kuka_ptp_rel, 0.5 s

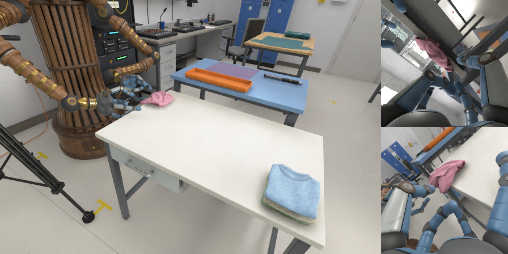R joints 22 91 -137 76 -135 -45 27, 753 92 713, 4 97 -24, 20 -25 -95, 75, tips 0 -45 179, 139 0 161, 0 49 179, 22 0 138. L joints 64 50 -128 126 -45 -98 91, 637 232 706, 92 37 -14, -13 -5 -99, 80, tips 0 55 179, -22 0 138, 0 -45 178, -52 0 179. Torso joints 110. Base. Camera 1686 -264 1231, -62 54 -57, 62 78 6

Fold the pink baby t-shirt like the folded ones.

R: PTP_REL {A1 -2.17, A2 -0.68, A3 0.71, A4 -1.17, A5 0.77, A6 1.28, A7 0.14}
R: GRIP(74.5)
L: PTP_REL {A1 -0.23, A2 0.46, A3 2.50, A4 -1.31, A5 1.73, A6 2.18, A7 -0.17}
L: GRIP(80.2)
